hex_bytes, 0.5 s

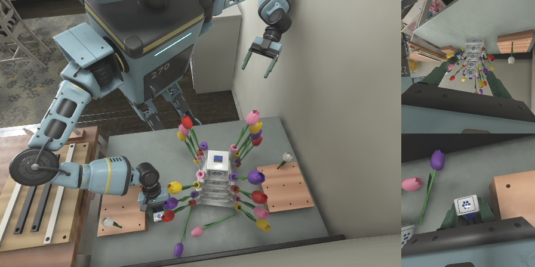R -191 831 126, 11 83 -55, -98 0 -20, 43. L 205 546 640, -45 57 -68, 83 -1 -56, 90. Base. Camera 853, -3 85 53, 100 3 0

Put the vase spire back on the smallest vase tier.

90889B59F7FD6D683FB278008008008008008002F4800800800
